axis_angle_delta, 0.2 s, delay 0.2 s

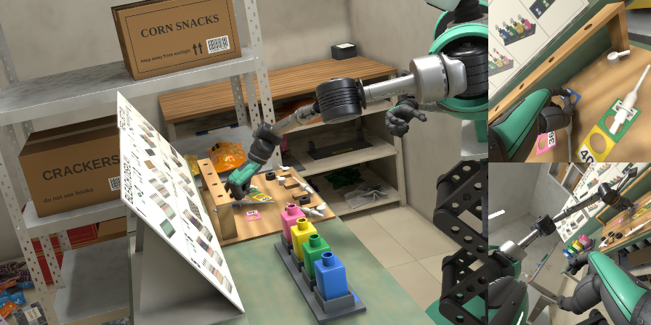R 197 -5 183, -59 80 -1, 81 59 -1, 51, tips 15 14 124, 24 80 126, 6 80 125, -10 40 66, -21 39 60. L 671 156 17, 0 1 -100, -85 -53 -1, 0, tips 33 -78 95, 28 -111 121, 5 -40 64, -10 -37 58, -22 -37 55. Base. Camera 34 1569 707, 38 -86 -34, -93 -33 -17

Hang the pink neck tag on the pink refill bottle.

right position: 0.0 0.0 0.0; gripper: 5.1; thumb: 0.0 0.0 0.0; index: 0.0 0.0 0.0; middle: -0.1 -0.1 0.0; ring: 0.0 0.0 0.0; little: 0.0 0.0 0.0
left position: -0.3 -4.3 0.0; rotation: -0.21 0.73 -0.64 0.2; thumb: -0.1 0.0 0.0; index: 0.1 0.2 0.1; middle: 0.0 0.0 0.0; ring: 0.0 0.0 0.1; little: 0.0 0.0 0.0
